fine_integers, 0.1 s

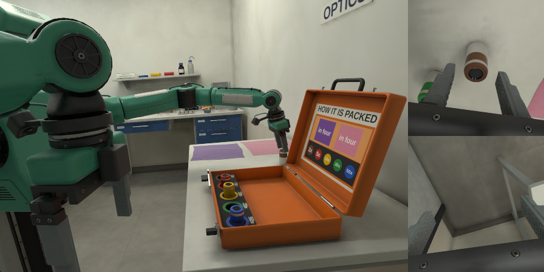R 451 -341 185, 0 0 -100, 0 100 0, 110. L 822 371 75, 21 3 -98, -16 99 0, 52. Base. Camera 622 -571 360, -13 96 -23, 99 12 -7
45122,-34098,18495,-6,-31393,-23,11000,82159,37083,7535,-2364,29228,198,5246,0,0,0

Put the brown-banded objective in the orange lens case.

45088,-34098,18506,-6,-31405,-16,11000,82506,37087,5426,-2366,29203,177,5245,2,0,0
